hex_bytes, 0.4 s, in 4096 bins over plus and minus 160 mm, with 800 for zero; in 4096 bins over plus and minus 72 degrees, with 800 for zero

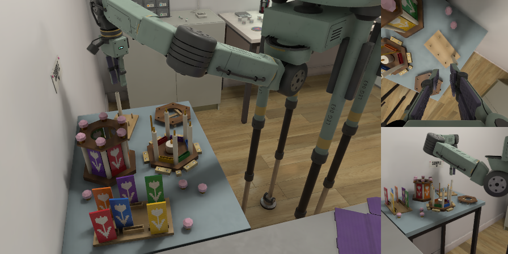R -242 432 877, 2 100 1, -70 1 72, 24. Base. Camera 617, 0 59 81, 100 1 0

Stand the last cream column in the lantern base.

843941971800800800CBD800800800
